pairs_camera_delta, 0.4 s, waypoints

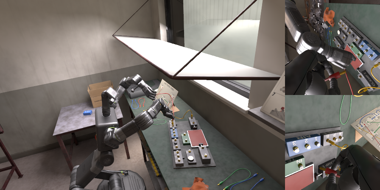R 262 196 1472, 85 53 8, -19 15 97, 1, tips 17 35 106, 19 56 108, 6 45 63, -10 42 56, -22 42 51. L 111 21 1502, 81 41 42, -12 -58 81, 1, tips 19 -34 106, 19 -56 108, 7 -45 63, -10 -43 55, -22 -42 50. Base. Camera 1025, -13 -90 -42

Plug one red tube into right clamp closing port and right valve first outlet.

R: position x=+60 y=+42 z=-100 rotation rx=-0.5 ry=-2.1 rz=+9.0 grip=-1 thumb thumb_x=+2 thumb_y=+14 thumb_z=-8 index index_x=+3 index_y=-13 index_z=-8 middle middle_x=+0 middle_y=+0 middle_z=-1 ring ring_x=-1 ring_y=+1 ring_z=+0 little little_x=+0 little_y=+1 little_z=-1 | L: position x=+45 y=+102 z=-43 rotation rx=+0.0 ry=+15.2 rz=+11.1 grip=-1 thumb thumb_x=+1 thumb_y=-10 thumb_z=-6 index index_x=+1 index_y=+9 index_z=-6 middle middle_x=+0 middle_y=+0 middle_z=+0 ring ring_x=+0 ring_y=+0 ring_z=+0 little little_x=+0 little_y=+1 little_z=+1 | base forward=+0 left=+0 turn_left=+0.0
